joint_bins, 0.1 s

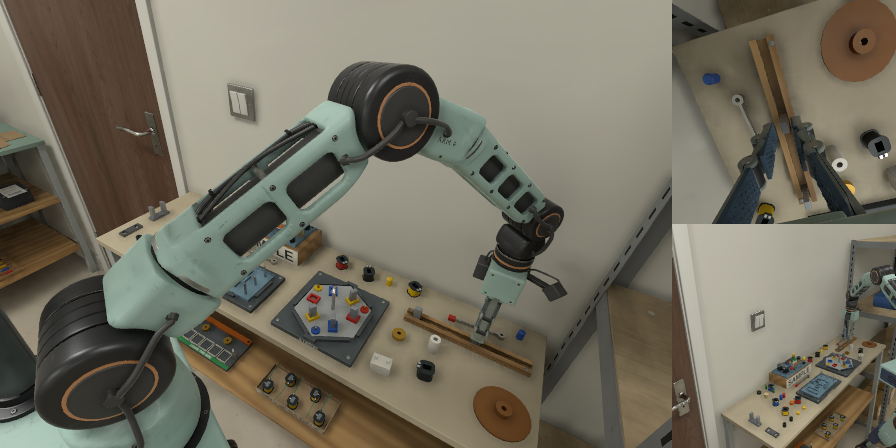R joints 6 51 -10 76 10 53 50, 616 -129 899, 0 0 -100, -93 -37 0, 22. Torso joints 387. Base. Camera 58 -297 1467, 54 63 -56, 78 -62 6

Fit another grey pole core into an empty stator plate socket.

128 129 128 128 128 127 128 41 128 128 128 128
